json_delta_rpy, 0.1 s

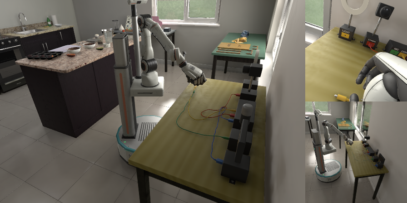R 440 -240 44, 15 26 -95, 87 -49 1, 15, tips 24 41 154, 25 93 156, 9 62 105, -14 57 94, -30 56 85. Base. Camera 221 -1641 681, -8 87 -49, 100 7 -4

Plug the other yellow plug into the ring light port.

{"arm": {"position": {"x": -2.0, "y": 5.1, "z": -6.5}, "rotation": {"roll": -0.9, "pitch": 0.5, "yaw": 1.6}}}
